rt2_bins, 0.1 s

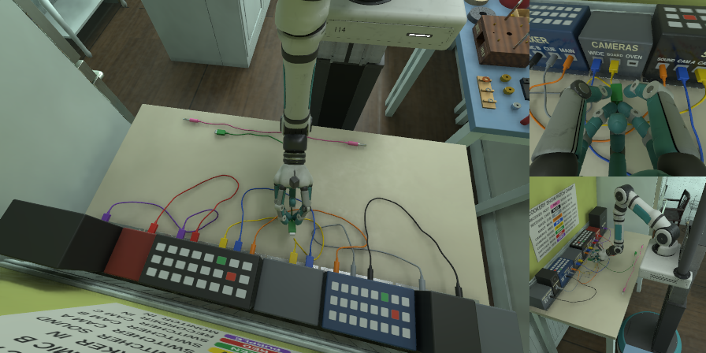R 589 -92 84, 81 11 -57, -38 -65 -66, 21, tips 0 -28 146, 27 -9 147, 4 6 145, 12 -17 93, -9 -3 144. Base. Camera 762 -85 735, -39 -15 -91, -21 97 -7

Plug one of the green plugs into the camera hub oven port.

0 136 123 125 129 128 121 223 128 128 128 128 128 128 128 128 128 128 128 128 128 128 128 128 128 128
